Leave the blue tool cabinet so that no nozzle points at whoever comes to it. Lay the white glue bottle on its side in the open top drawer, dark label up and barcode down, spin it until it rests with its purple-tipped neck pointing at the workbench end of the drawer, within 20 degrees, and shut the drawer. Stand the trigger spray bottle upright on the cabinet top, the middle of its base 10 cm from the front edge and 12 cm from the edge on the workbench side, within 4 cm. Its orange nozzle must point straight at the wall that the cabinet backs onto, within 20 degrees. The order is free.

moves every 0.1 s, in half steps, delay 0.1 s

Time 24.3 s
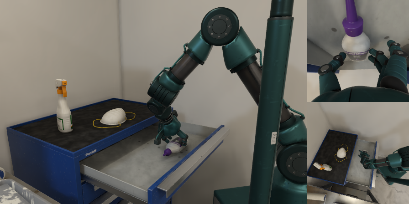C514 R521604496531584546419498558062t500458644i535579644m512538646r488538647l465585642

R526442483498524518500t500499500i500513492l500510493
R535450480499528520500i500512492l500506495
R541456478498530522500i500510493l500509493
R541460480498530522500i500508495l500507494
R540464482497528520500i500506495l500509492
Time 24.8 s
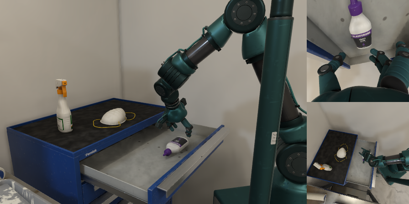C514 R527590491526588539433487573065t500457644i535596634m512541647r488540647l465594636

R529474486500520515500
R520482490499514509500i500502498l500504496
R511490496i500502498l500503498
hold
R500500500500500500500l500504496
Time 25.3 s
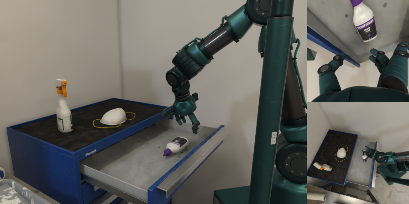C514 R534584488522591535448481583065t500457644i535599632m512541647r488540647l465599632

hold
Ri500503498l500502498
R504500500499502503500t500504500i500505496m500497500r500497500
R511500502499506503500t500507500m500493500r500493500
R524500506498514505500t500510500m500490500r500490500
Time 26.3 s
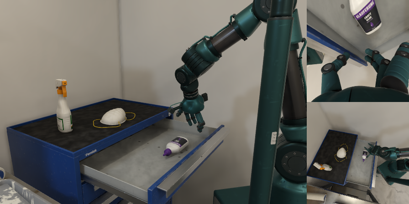C514 R544585491520594529467479592038t500469644i535601630m512526647r488526647l465603629

R567502519498538516500t500507498i500500499m500494498r500493498l500498502
R568502521498540516500t500502500i500501499m500499500r500498500l500500501
R570502520497540514500t500505499m500497499r500496499l500499501
R570500520495540515500t500500501m500501501r500502501l500500499
R570500520496538517500i500504497
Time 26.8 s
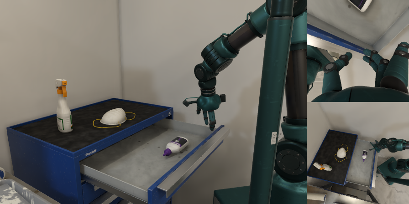C514 R560585495515597520502480598029t500475644i535600632m512523646r488522646l465603629

R570502520498538516500l500503497
R569502518497538514500i500502498
R569502518497540514500l500504496
R569506516495540515500l500504496
R565510511498538516500
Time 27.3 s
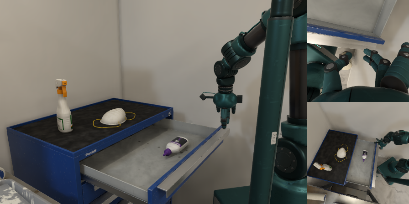C514 R578586500507599513537486592030t500475645i535603629m512523647r488523647l465600631

R557522503497538514500
R550534496497538514500
R536548492497536514500
R523558493497532514500
R504560500497526510500
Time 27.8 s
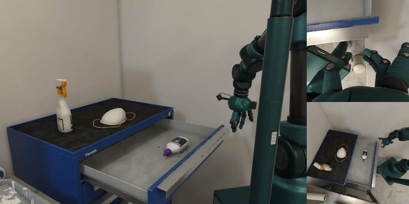C514 R591592501498600509565495576030t500475645i535603629m512523647r488523647l465600632

R485550510498518507500
R466534522501510504500
R453518533503504503500
R439506541507500506500
R427500550510500509500
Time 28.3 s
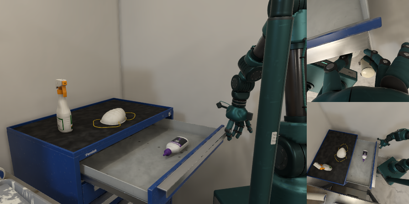C514 R586603504493599509575499566030t500475645i535603629m512523647r488523647l465600632

R414500560513500510500t500499500
R408500562513500512500
R406500562514502514500
R405500565516502513500
R405498565516500513500t500498500
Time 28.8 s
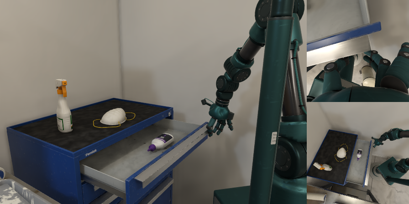C514 R566603517484597518575500566029t500476644i535603629m512523647r488523647l465600632

R404498563516500513500
R406498562516500513500
R406498562517500515500
R412498560514500514500
R419498555511502513500t500497500
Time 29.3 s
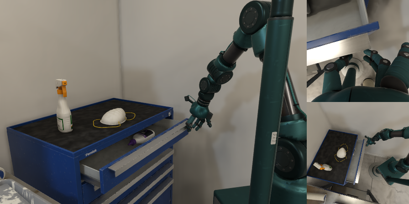C514 R544603532475592529575499566029t500476644i535603629m512523647r488523647l465600632

R432498546510502509500
R446498536
R461498526
R474498517
R486498508
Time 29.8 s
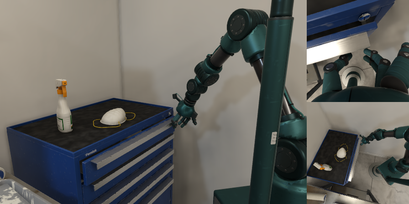C514 R528603543470589535575499566030t500475644i535603629m512523647r488523647l465600632

hold
hold
Rt500500501
Rt500501500
hold
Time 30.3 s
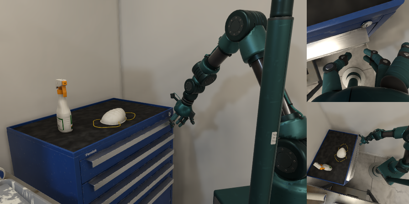C514 R526603544470588536576500565031t500473644i535603629m512523647r488523647l465600632

hold
R499500503t500501500
R493500505
R490500506
R490500506
R490500508
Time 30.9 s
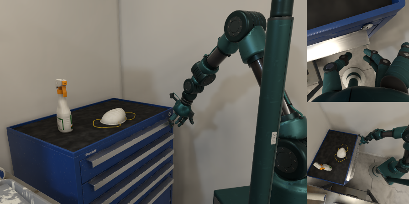C514 R525603545470588536576500565030t500474644i535603629m512523647r488523647l465600632

R490500508
R490500506
R488500507
R485500510
R503500501t500498501
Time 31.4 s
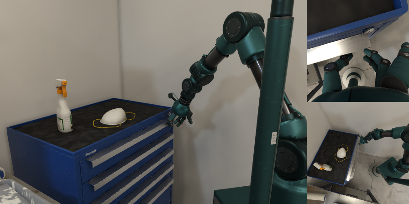C514 R523603546470589535575500566028t500477644i535603629m512523647r488523647l465600632

hold
R503498501t500497502
Rt500497501
hold
R498500501
R499496498t500495501m500502500r500502500
R507488495t500491500m500506500r500506500
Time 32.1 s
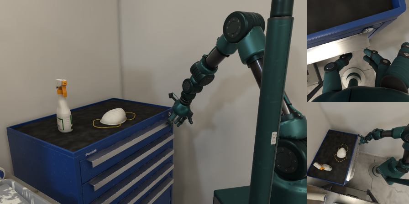C514 R524603546470588535576500566029t500475644i535603629m512523647r488523647l465600632

R513472489501498502500t500486500m500509500r500509500
R515454479501496502500t500482499m500511500r500511500
R506438472501492504500t500498500m500499500r500500499
R485428467501486508500t500501500m500501500r500501500
R459426467500480511500t500501500m500502500r500502500
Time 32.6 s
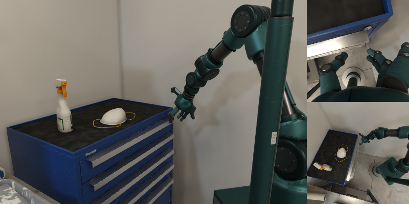C514 R526595542467588535574500568051t500463645i535603629m512532647r488532647l465600632

R436424467501474514500t500496500m500508500r500507500
R421424469502470516500t500492500m500510500r500510500
R415424469502468516500t500489500m500512500r500512500
R413426470502468516500t500487500m500512500r500512500
R413430470502468516500t500486500m500512500r500512500
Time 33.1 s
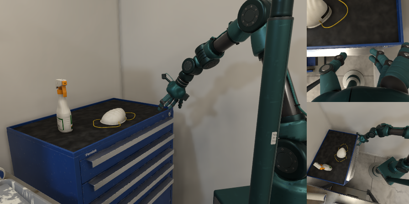C514 R508574533449582527555507583064t500458645i535603629m512541647r488541647l465600632

R410436468503468518500t500486500m500512500r500512500
R408450467503466518500t500486500m500512500r500512500
R405466466503466518500t500485500m500512500r500512500
R401484466504464520500t500485499m500512499r500512499
R398494465502464521500m500509499
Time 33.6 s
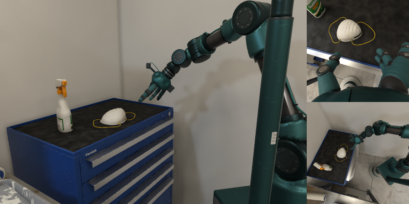C514 R488562526434574514531510594096t500443645i535603629m512557647r488557647l465600632

R394502464502462523500t500492499r500506500
R394502464502462523500
R394504464502462523500m500501500
R394504464502462521500t500498500
R394504464504462520500
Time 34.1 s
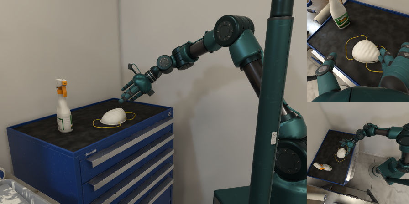C514 R460561515421561490495510599116t500432644i535603629m512566646r488567647l465600632

R392502465504462520500
R392502465502462523500
R395504468502464521500
R405504471501466519500
R421502473502472516500
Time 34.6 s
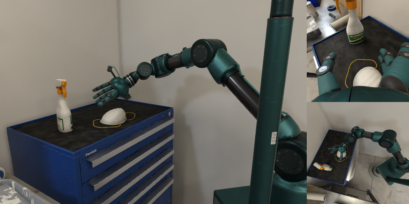C514 R434561506419548466463504593117t500431644i535603629m512566646r488567647l465600632

R441504482501480513500
R463502489499488509500
hold
R495500498
hold
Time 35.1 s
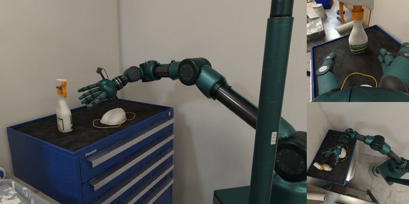C514 R423562503421543456451500587117t500431644i535603629m512566646r488567647l465600632

hold
R492508497t500502500m500498500l500503498
R481516490t500505500m500495500r500496500
R464530480t500505500m500494500
R450538472t500504500r500496500
R440544468r500497500
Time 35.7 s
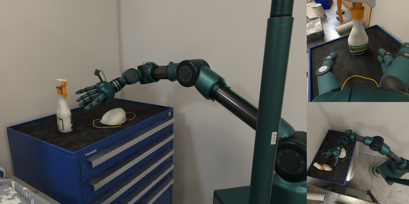C514 R420564501421543456452500587110t500435645i535603629m512562646r488564647l465602630

R437542466t500500501m500497501
R443534469t500511502i500496503m500488501r500490501l500496503
R450526472t500501499i500500499m500496500r500498499l500501500
R465518482t500504499i500501499m500495499r500496499
R477512490t500504498m500496499r500496499
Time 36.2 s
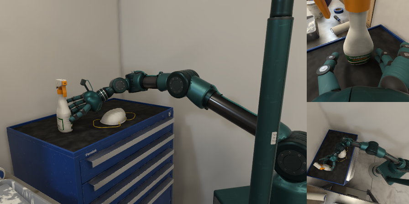C514 R406574493421543456451500587096t500440646i535600631m512553647r488556647l465600631

Rt500508499m500492500r500492500l500501499
R495502498t500510499m500490500r500490500
Rt500510500m500489500r500489500
Rt500502500m500499500r500495500
Rt500501500r500495500
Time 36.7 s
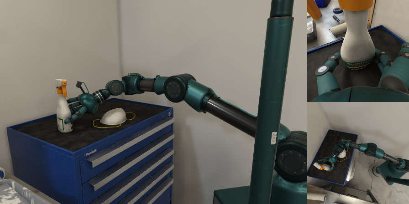C514 R403575491421543456452500588081t500447644i535603629m512546646r488547646l465602629

Rt500496500r500495500
hold
Rt500510500i500498502m500491500r500493500l500498502
Rt500524499i500495505m500481499r500484499l500496504
Rt500536495i500494505m500473496r500476496l500494505
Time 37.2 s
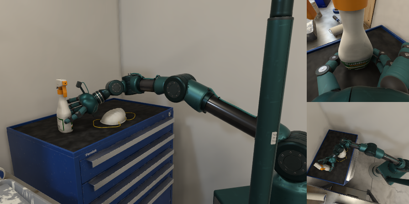C514 R403575491421543456452500588077t500447644i535602629m512543646r488542646l465602630

Ri500494505m500477496r500475496l500494505
Rt500536494i500494505m500474495r500472495l500494505
Ri500494505r500472494l500494505
Ri500493505l500493505
hold
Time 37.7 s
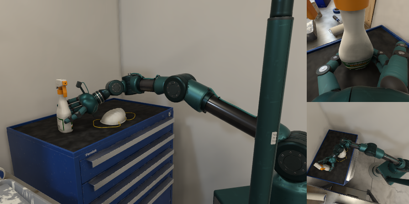C514 R403575491421543456452500588073t500450644i535594637m512541647r488541646l465594637

hold
R502494499500506500500i500496503l500495503
R505486496500512500500i500495503l500495503
R511478489500520500500
R514472486501528502500i500499500l500496502
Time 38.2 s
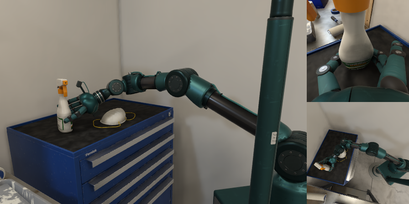C514 R403574491419542460456500590073t500450644i535586642m512541647r488541646l465586642

R522472479500534500500i500499500
R528482472502538499500i500498501l500497501
R533490470502540499500i500496502l500497501
R534494465502542499500
R533496468500542500500i500497501l500496501
